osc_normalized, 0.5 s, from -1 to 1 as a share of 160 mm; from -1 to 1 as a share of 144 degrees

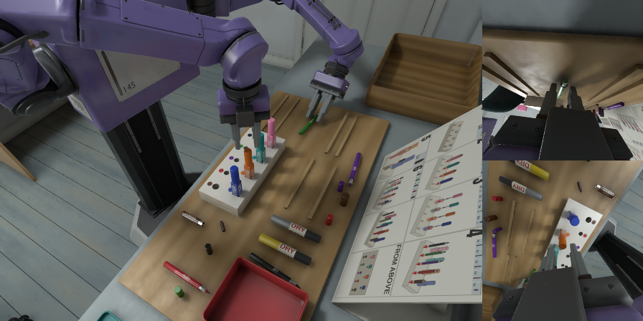R 454 9 169, 0 0 -100, -70 -71 0, 30. L 447 312 31, 2 -64 -77, 100 3 0, 24. Base. Camera 773 -312 610, -49 46 -74, 74 67 -7

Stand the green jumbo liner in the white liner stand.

[0.000, 0.000, 0.000, 0.000, 0.000, 0.000, 0.37, 0.000, 0.000, 0.000, 0.000, 0.000, 0.000, 1.00, 0.000, 0.000, 0.000]
